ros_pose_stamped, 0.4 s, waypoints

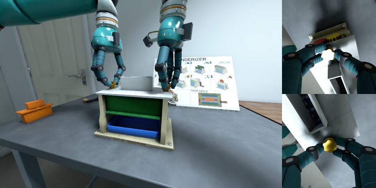R 451 108 154, -1 0 -100, 99 -14 -1, 16, tips 0 -17 145, 12 18 147, -12 14 146. L 412 280 155, 0 0 -100, 99 -14 0, 16, tips 0 17 145, 12 -14 146, -12 -18 146. Base. Head 29 14. Camera 189 46 188, 85 47 -24, 49 -87 0
right_pose: {position: {x: 0.4509, y: 0.1083, z: 0.1542}, orientation: {x: -0.755, y: -0.655, z: 0.004, w: 0.005}}
right_gripper: {position: 0.0161}
right_thumb: {thumb_x: 0.0000, thumb_y: -0.0171, thumb_z: 0.1447}
right_index: {index_x: 0.0115, index_y: 0.0185, index_z: 0.1465}
right_middle: {middle_x: -0.0115, middle_y: 0.0136, middle_z: 0.1458}
left_pose: {position: {x: 0.4115, y: 0.2805, z: 0.1551}, orientation: {x: -0.754, y: -0.656, z: -0.002, w: 0.001}}
left_gripper: {position: 0.0160}
left_thumb: {thumb_x: 0.0000, thumb_y: 0.0173, thumb_z: 0.1450}
left_index: {index_x: 0.0115, index_y: -0.0141, index_z: 0.1459}
left_middle: {middle_x: -0.0115, middle_y: -0.0176, middle_z: 0.1465}
base: {forward: 0.0000, left: 0.0000, turn_left: 0.000}
head: {pan: 0.510, tilt: 0.244}

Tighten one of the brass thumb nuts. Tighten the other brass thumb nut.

right_pose: {position: {x: 0.4506, y: 0.1101, z: 0.1552}, orientation: {x: -0.905, y: -0.426, z: 0.004, w: 0.003}}
right_gripper: {position: 0.0026}
right_thumb: {thumb_x: 0.0000, thumb_y: -0.0181, thumb_z: 0.1447}
right_index: {index_x: 0.0115, index_y: 0.0175, index_z: 0.1465}
right_middle: {middle_x: -0.0115, middle_y: 0.0126, middle_z: 0.1458}
left_pose: {position: {x: 0.4128, y: 0.2786, z: 0.1548}, orientation: {x: -0.904, y: -0.428, z: -0.002, w: 0.002}}
left_gripper: {position: 0.0022}
left_thumb: {thumb_x: 0.0000, thumb_y: 0.0181, thumb_z: 0.1449}
left_index: {index_x: 0.0115, index_y: -0.0132, index_z: 0.1459}
left_middle: {middle_x: -0.0115, middle_y: -0.0167, middle_z: 0.1465}
base: {forward: 0.0000, left: 0.0002, turn_left: 0.000}
